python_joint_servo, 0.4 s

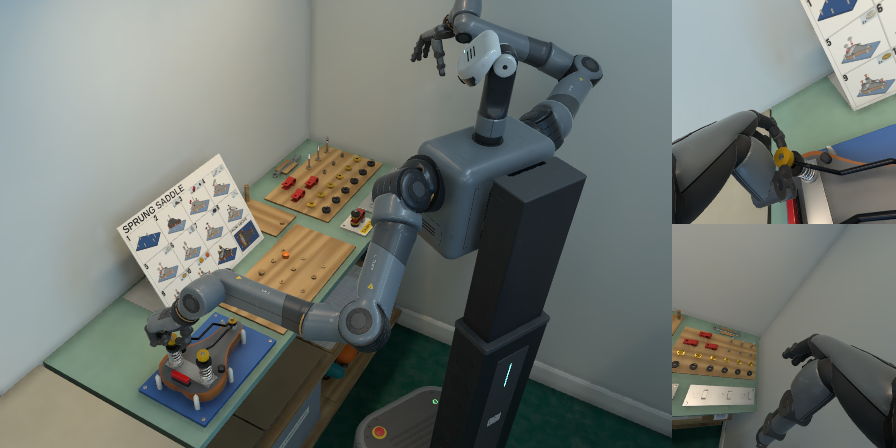R joints 61 87 -32 123 80 -85 53, 550 -254 501, 0 0 -100, 100 0 0, 96, tips 17 -13 122, 29 106 123, 6 107 125, -18 107 121. L joints -42 41 37 103 44 -53 20, 248 705 133, 0 -1 -100, -72 -70 1, 10, tips 18 -28 107, 26 -65 108, 6 -44 71, -13 -40 63. Torso joints 758. Base. Camera -789 953 1287, 65 -44 -62, -54 -84 3
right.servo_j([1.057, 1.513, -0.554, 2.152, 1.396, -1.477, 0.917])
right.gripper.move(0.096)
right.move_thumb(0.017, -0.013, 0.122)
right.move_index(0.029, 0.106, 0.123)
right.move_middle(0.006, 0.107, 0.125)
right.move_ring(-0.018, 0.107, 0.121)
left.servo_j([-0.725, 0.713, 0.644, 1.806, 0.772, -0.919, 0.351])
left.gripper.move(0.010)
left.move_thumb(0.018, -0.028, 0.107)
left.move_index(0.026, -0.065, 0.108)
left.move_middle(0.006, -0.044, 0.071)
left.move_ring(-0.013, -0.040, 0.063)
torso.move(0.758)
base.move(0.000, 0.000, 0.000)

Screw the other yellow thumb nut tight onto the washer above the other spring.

right.servo_j([1.057, 1.512, -0.557, 2.154, 1.392, -1.477, 0.919])
left.servo_j([-0.696, 0.928, 0.710, 1.501, 1.587, -1.037, -0.792])
left.gripper.move(0.000)
left.move_thumb(0.018, -0.036, 0.105)
left.move_index(0.025, -0.057, 0.105)
left.move_middle(0.006, -0.044, 0.067)
left.move_ring(-0.013, -0.041, 0.059)
torso.move(0.760)
